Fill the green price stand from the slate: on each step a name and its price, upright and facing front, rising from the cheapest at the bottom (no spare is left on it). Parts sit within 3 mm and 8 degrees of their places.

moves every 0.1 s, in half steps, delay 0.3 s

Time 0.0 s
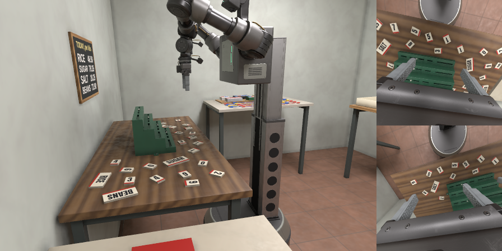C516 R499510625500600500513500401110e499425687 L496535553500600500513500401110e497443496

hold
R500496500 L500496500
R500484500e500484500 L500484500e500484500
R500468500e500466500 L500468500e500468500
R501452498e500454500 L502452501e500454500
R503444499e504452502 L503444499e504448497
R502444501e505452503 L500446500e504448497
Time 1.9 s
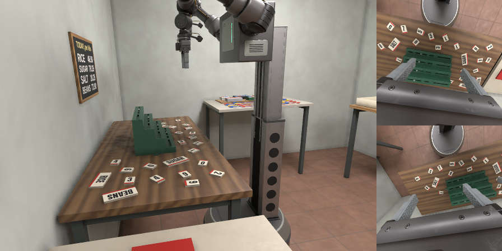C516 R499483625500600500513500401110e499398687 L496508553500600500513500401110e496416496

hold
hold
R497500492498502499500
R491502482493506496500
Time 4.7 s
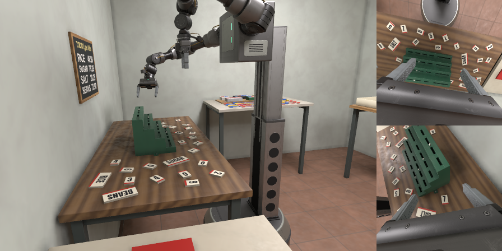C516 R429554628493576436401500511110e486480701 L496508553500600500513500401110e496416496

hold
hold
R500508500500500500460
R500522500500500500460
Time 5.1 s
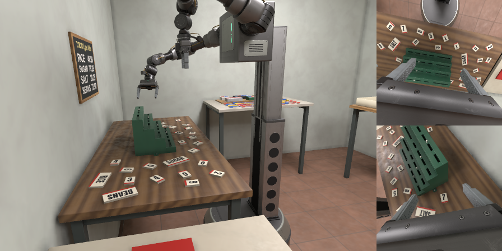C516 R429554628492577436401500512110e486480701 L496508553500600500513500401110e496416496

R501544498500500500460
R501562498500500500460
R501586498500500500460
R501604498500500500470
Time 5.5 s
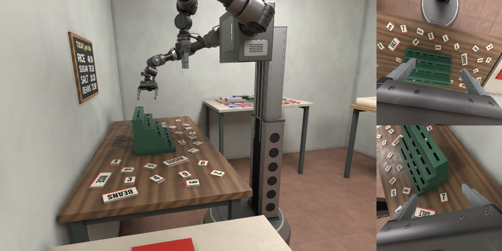C516 R429558628492577436401500512092e486482700 L496508553500600500513500401110e496416496

R502618496
R501618494500500500500
R501604494
R500584496
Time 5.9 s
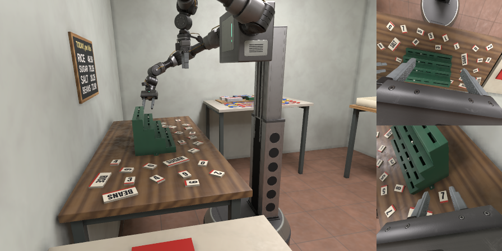C516 R429579627493577436401500511047e485493692 L496508553500600500513500401110e496416496

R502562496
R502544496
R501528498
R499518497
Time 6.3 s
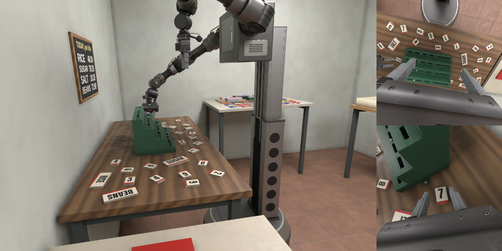C516 R429597626493576436401501511047e485503679 L496508553500600500513500401110e496416496

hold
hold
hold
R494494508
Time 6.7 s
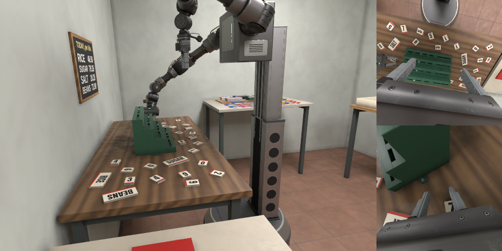C516 R429601626493577436401500511047e485506675 L496508553500600500513500401110e496416496

R487490516504504500500
R473482531512510499500
R459474544519516499500
R446466555525522500500
R443462561527524500500
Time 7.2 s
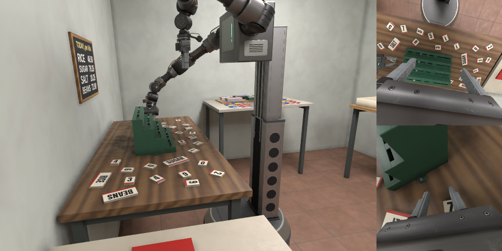C516 R427600628492578438401500513047e484504676 L496508553500600500513500401110e496416496

R451466555525522500500
R460472547521518499500
R471480530
R483488516504504500500
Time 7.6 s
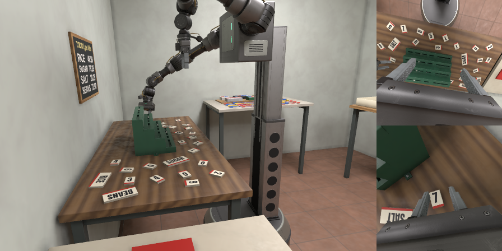C516 R417593639484587454404497528047e480496678 L496508553500600500513500401110e496416496

R494496508502502501500
hold
hold
hold
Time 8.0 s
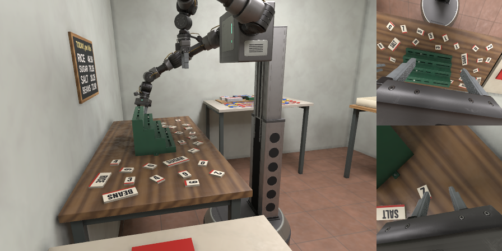C516 R411590645481590461406495534047e479494677 L496508553500600500513500401110e496416496

hold
R505502496
R513504493501496498500
R526512489505488496500
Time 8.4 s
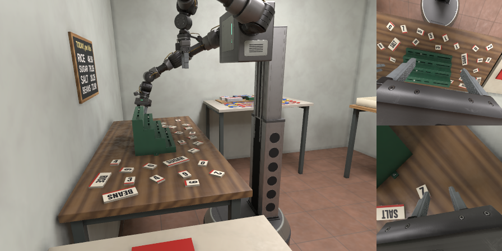C516 R411590645481590461406494534047e479494677 L496508553500600500513500401110e496416496

R539520482508482493500
R549532476509478491500
R549538476509478491500
R539540482505482494500
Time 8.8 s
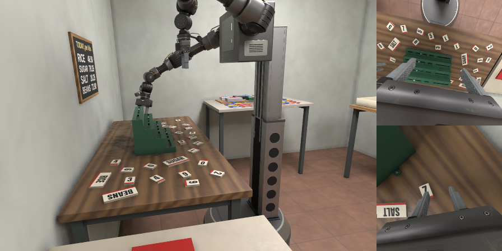C516 R416592643486592463404496527047e479494676 L496508553500600500513500401110e496416496

R526536489503490495500
R513528496
R504514497
R500506500
